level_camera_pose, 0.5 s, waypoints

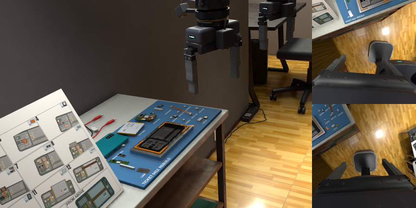R 337 291 1082, 0 100 0, 82 0 57, 110. L 101 272 743, 0 100 0, 82 0 57, 110. Base. Camera 557, -4 39 92, 99 10 0
R584573520500600500582500557110 L525568436500600500582500557110 B500500500

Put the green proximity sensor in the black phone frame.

R584573521500600500582500557110 L525568437500600500582500557110 B610500499
